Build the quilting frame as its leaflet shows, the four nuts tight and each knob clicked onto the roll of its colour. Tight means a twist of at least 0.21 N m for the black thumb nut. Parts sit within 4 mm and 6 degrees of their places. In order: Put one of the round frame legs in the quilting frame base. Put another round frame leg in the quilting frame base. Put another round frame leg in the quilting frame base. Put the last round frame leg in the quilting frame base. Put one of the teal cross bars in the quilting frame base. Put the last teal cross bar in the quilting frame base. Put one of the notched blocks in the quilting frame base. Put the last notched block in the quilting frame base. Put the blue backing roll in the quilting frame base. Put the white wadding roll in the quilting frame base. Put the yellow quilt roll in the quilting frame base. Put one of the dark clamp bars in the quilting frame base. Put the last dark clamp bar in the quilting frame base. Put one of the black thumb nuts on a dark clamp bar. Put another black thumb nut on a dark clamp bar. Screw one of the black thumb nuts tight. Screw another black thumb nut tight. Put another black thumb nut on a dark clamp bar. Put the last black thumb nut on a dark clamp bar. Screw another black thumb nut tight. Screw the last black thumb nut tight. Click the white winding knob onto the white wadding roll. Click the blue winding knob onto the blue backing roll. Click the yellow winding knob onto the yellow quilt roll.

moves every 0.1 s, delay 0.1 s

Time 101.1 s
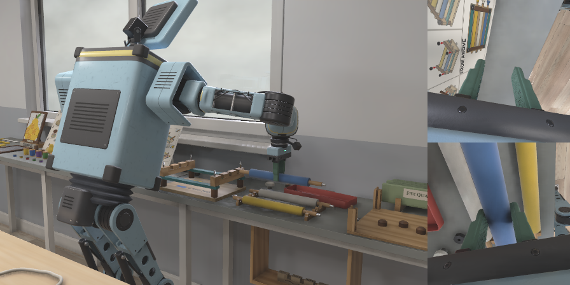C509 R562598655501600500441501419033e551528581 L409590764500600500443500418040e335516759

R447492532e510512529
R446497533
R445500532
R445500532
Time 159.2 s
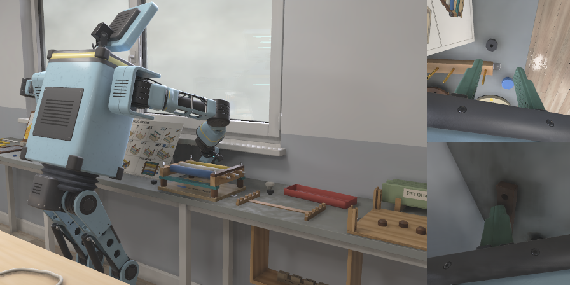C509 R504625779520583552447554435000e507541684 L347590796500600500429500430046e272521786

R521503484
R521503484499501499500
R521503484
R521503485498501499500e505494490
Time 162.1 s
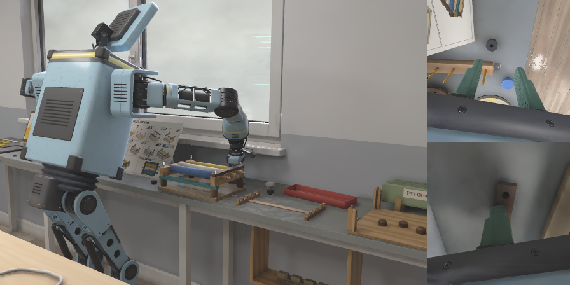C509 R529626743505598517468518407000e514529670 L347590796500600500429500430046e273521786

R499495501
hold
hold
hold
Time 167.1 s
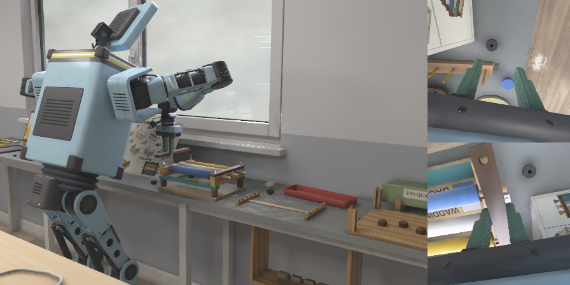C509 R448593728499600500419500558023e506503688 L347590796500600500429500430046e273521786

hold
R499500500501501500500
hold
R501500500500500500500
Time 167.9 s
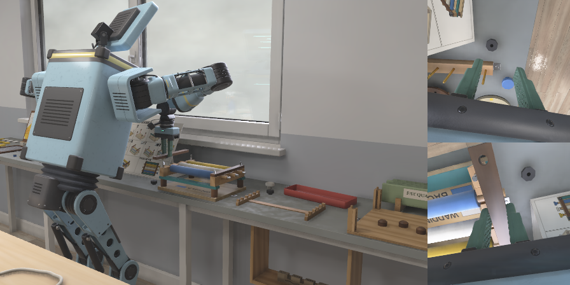C509 R450595728499600501419499559023e506505688 L347590796500600500429500430046e273521786

R516505501
R513504501500501499500
R508504501
R503507500500500500500
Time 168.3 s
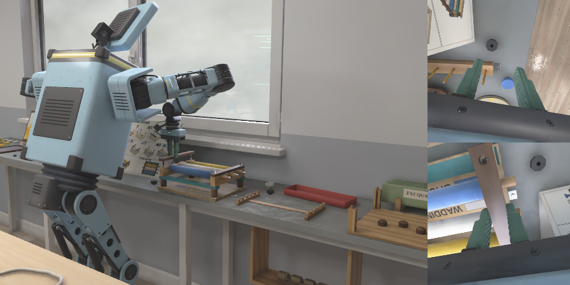C509 R455596728500600501419499559023e508506685 L347590796500600500429500430046e273521786

R500510500
R499511500e499504505
R500510500
R500509500
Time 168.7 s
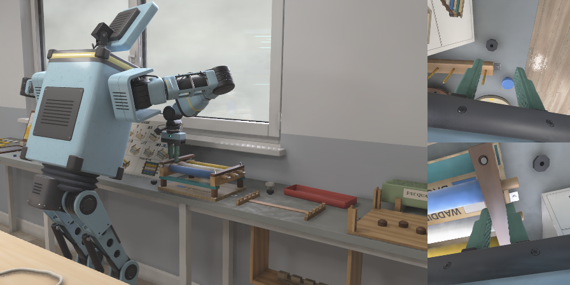C509 R455601728499600500419499559023e508508685 L347590796500600500429500430046e273521786

R500507500
hold
hold
hold
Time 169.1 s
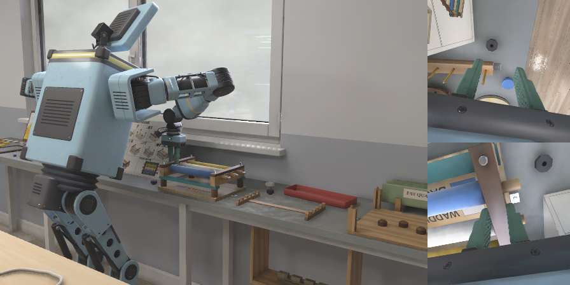C509 R455603728499600501419499559023e508510686 L347590796500600500429500430046e272521786

R499499501
hold
R499501500
R500504500500500500513
hold
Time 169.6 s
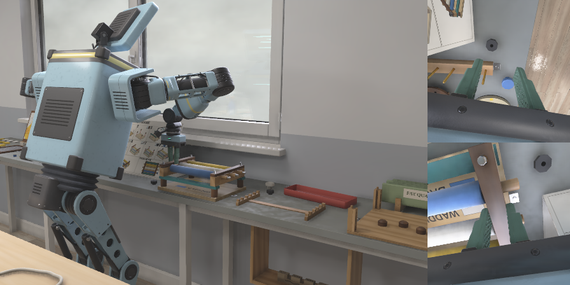C509 R455603729500600501419499559023e508510687 L347590796500600500429500430046e272521786

hold
hold
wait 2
R501492501
R503484504500500500510
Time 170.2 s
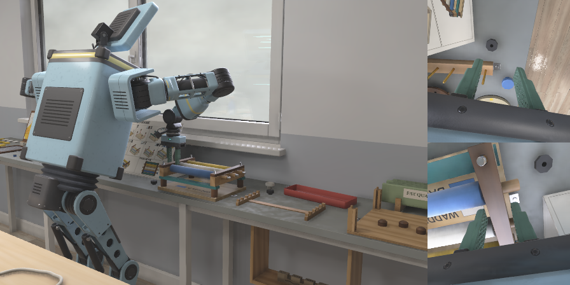C509 R455604729499600500419499559036e508510686 L347590796500600500429500430046e272521786

R510481515
R519482526500499500500e497488501
R527488537499498500500
R532495544499498500500
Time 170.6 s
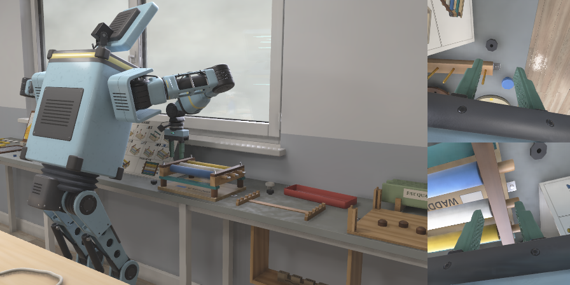C509 R461596737500600501419499558046e507506687 L347590796500600500429500430046e272521786

R535499547500498500500
R535500547500498500500e492507518
R534500547500497500500e489508522
R531500549501497499500e486511526
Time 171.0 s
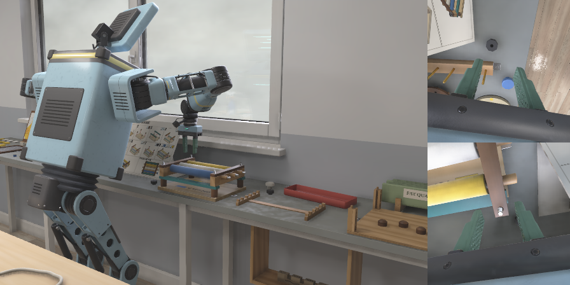C509 R476595758499600499417500556046e504509694 L347590796500600500429500430046e272521786

R518503549501497499500e481514532
R503507547
R493525532500498499500
R490545515
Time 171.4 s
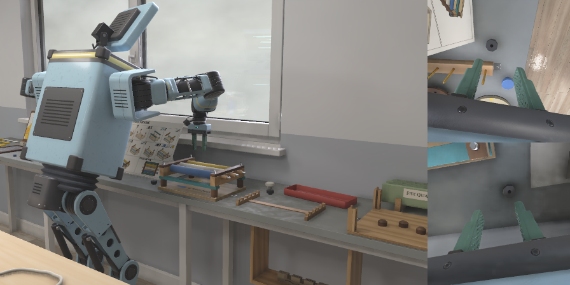C509 R482597778499600500415499552046e494517708 L347590796500600500429500430046e272521786

R494550505e488529512
R498543501501499500500e491524508
R499531500
R499520499
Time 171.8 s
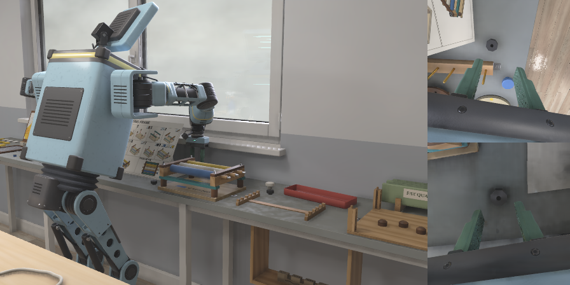C509 R480617780499600499414500551046e490529712 L347590796500600500429500430046e273521786

R500509500
hold
hold
hold
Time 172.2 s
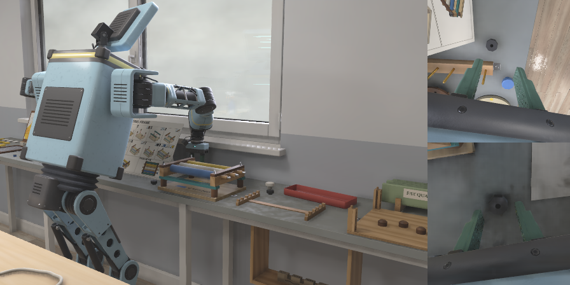C509 R480621780500600500414500551046e490530712 L347590796500600500429500430046e272521786

R501504500
R501510500500500499500
R500513500
R500513500
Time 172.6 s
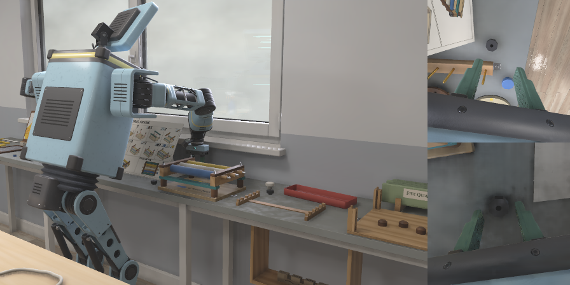C509 R480624780500600500414500551046e489533713 L347590796500600500429500430046e272521786

R500512499
R500510499
hold
hold
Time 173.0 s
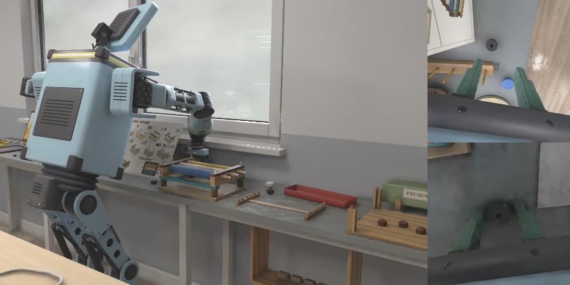C509 R480628780500600500414500551046e488536713 L347590796500600500429500430046e272521786

hold
R501500500500500500460
R501500500500500500460
R500500500500500500463
hold
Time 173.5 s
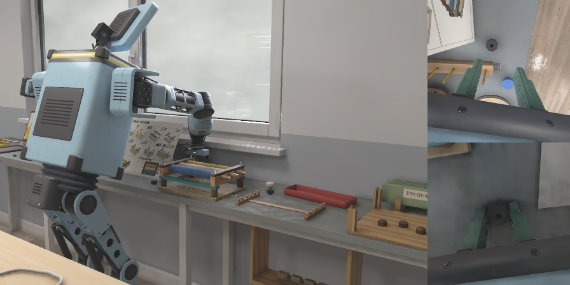C509 R480628780500600500414500551031e488536713 L347590796500600500429500430046e272521786

hold
hold
R500492500 L500509503
R500482500 L500520506500501500500
R500469499e509476496 L500534509500502500500
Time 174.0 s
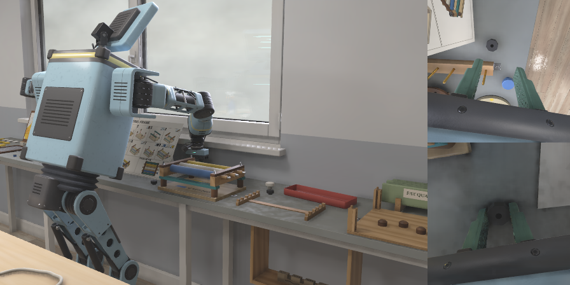C509 R480626780501600500414500551031e489533712 L347593797500600500429500430046e273522787

R500459496e512469493 L499545512500503500500
R500452486e518464484 L499549513500503500500
R500451475e522462475 L500546511
R500458462e524465468 L500534506500501499500
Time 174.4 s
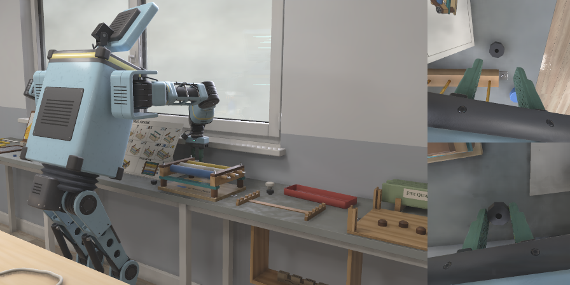C509 R480607776501600501414500551031e497517706 L347612802499600500426499433046e280525792

R500467453 L500522503
R500474454 L500510501
R500480460
R500487471 L500500500
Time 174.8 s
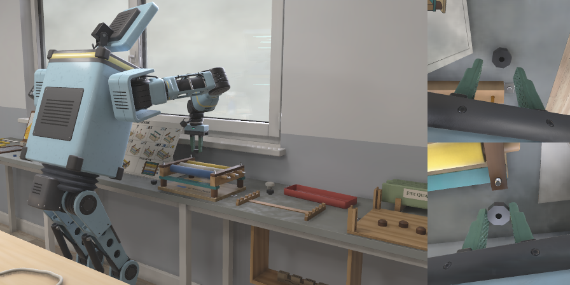C509 R480593757501600501414500551031e506507689 L347621804500600500426500433046e281527793

R500492482
R500496492
hold
R500500500
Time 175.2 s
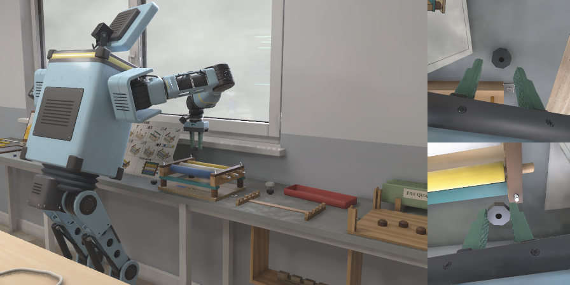C509 R480590750500600500414500551031e508506685 L347621804500600500426500433046e281527793

hold
L500501500
L501505498500499500500
L501509496500498501500
L501513496500497501500
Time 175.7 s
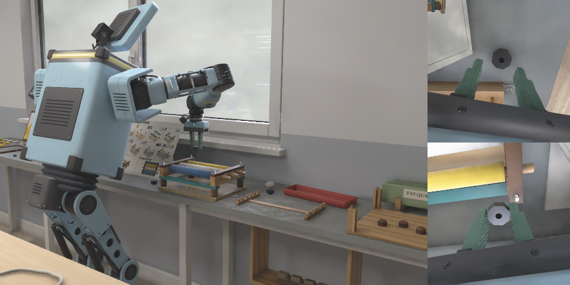C509 R480590750500600500414500551031e508506685 L347622803500600500426500432046e282528794

L501514496
L501513498
L500510499
L500505500
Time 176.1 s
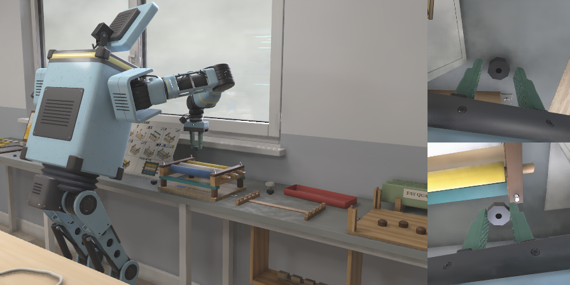C509 R480590750500600500414500551031e508506685 L347628802499600500428499431046e285530795

hold
hold
L500500500500500500460
L500500500500500500460
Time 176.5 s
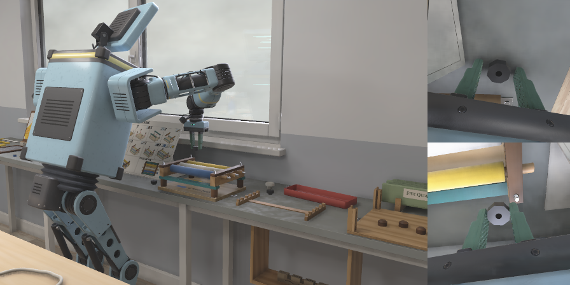C509 R480590750500600500414500551031e508506685 L347628802499600500428500431045e285530795

L500500500500500500461
hold
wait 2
L500492500
L500484500
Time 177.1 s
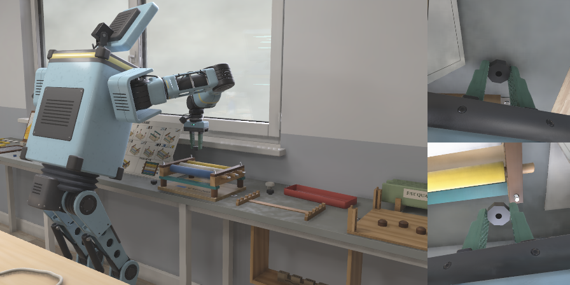C509 R480590750500600500414500551031e508506685 L347627802499600500428500431029e284529795

L500482500
L500485500
L500491500
hold
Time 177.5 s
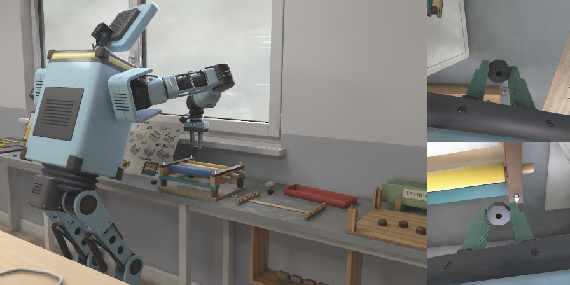C509 R480590750500600500414500551031e508506685 L347621802500600500428500431029e282528793

hold
hold
B499498500
B495494500
B490487499
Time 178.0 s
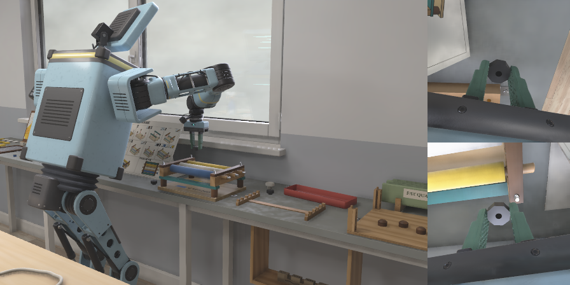C509 R480590749500600500414500551031e508506683 L348621801499600500428499431029e282528792

B485480499
B481475499
B478471499
B476468499
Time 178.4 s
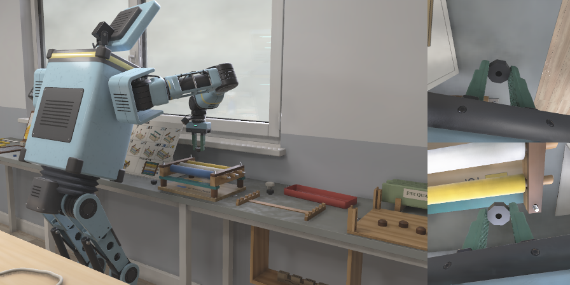C509 R484590738500600500414500551031e511506675 L351621790499600500428499431029e285528784

B475467499
B475467499
B476468499
B478471499
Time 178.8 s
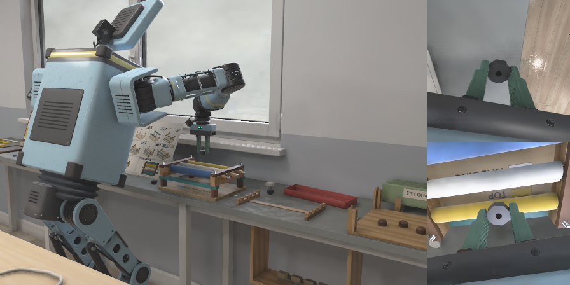C509 R490590718500600500414500551031e518506652 L358621771499600500427500431029e292528763

L500500501 B481476499
B485481499
B490487500
hold
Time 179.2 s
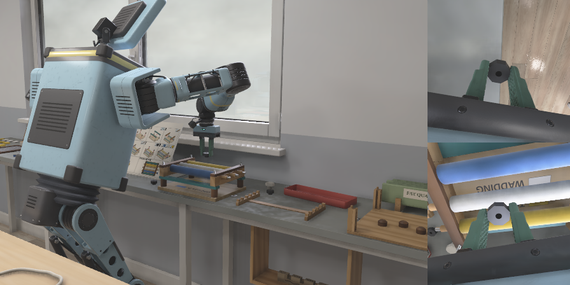C509 R494590707500600500414500551031e521506641 L361621760499600500427500431029e296528752

hold
hold
hold
hold
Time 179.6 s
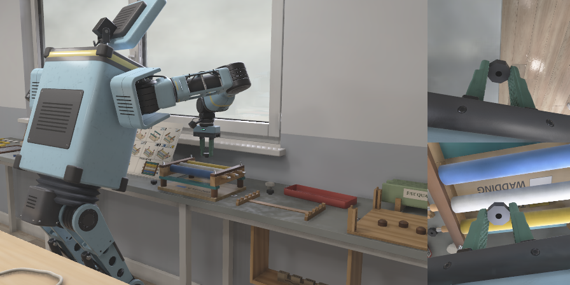C509 R494590708500600500414500551031e521506642 L361621761499600500427499431029e296528752

R502500492500495500500
R504501485500488500500
R506501475500480500500
R508502466500473500500
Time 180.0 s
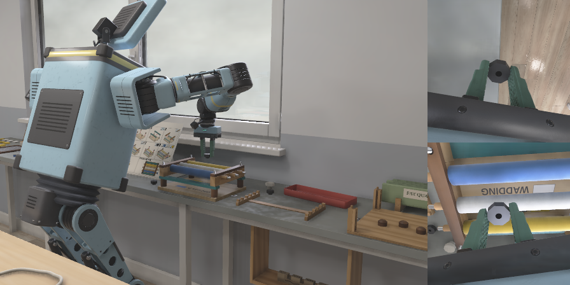C509 R495590701501600500406500535031e523506635 L361621760499600500427500431029e296528752

R510502459500467500500e511501458
R511503456500463501500e509501454
R509504462499466501500
R507506470499474500500
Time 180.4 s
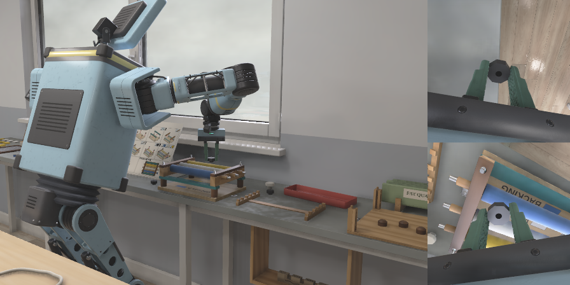C509 R499591685500600501400500490031e527507621 L361621760500600500427500431029e296528752

R505507481500486500500e503512477
R503507489500495500500e502513486
R501505495e501508495
hold
